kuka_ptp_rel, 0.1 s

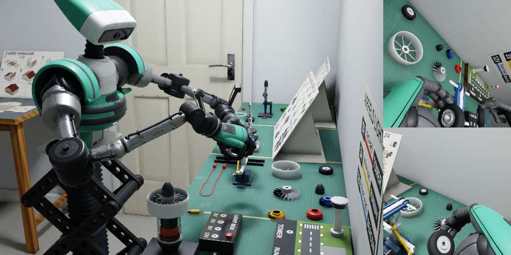R joints 51 54 -37 108 73 -56 33, 557 -143 152, 0 50 -87, 97 22 12, 41, tips 15 18 124, 23 75 125, 6 73 125, -10 43 56, -22 41 51. L joints 58 56 -64 109 95 -21 86, 529 24 152, -3 -100 -3, -85 1 53, 41, tips 14 -18 125, 24 -73 125, 7 -74 124, -10 -43 56, -22 -42 51. Torso joints 231. Base. Camera 764 -1401 617, -25 92 -29, 97 26 -2

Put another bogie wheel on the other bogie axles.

R: PTP_REL {A1 -0.02, A2 0.04, A3 0.02, A4 0.06, A5 0.00, A6 0.01, A7 0.03}
R: GRIP(26.1)
L: PTP_REL {A1 -0.01, A2 0.11, A3 -0.03, A4 0.19, A5 -0.17, A6 0.07, A7 0.20}
L: GRIP(26.6)
L: SET_thumb({thumb_x -1.1, thumb_y 8.3, thumb_z 1.9})
L: SET_index({index_x 0.4, index_y -3.5, index_z 0.9})
L: SET_middle({middle_x 0.1, middle_y -4.2, middle_z 1.4})
